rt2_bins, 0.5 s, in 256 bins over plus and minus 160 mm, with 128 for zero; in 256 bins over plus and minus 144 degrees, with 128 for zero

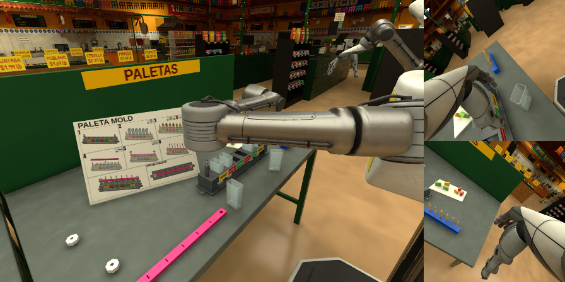R 371 -564 1152, 0 0 -100, 100 0 0, 104, tips 9 -10 133, 25 112 135, 7 113 135, -11 113 131. L 490 -13 937, 1 1 -100, -7 100 1, 74, tips 11 -6 134, 26 -96 135, 7 -96 135, -11 -43 71. Base. Camera 122 742 1328, 60 -67 -44, -75 -67 -1

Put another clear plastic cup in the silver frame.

0 128 128 128 128 128 128 0 128 128 128 128 128 128 128 128 128 128 128 128 97 124 121 128 128 92 75 128 128 128 128 128 128 128 128 128 128 128 128 128 128 128
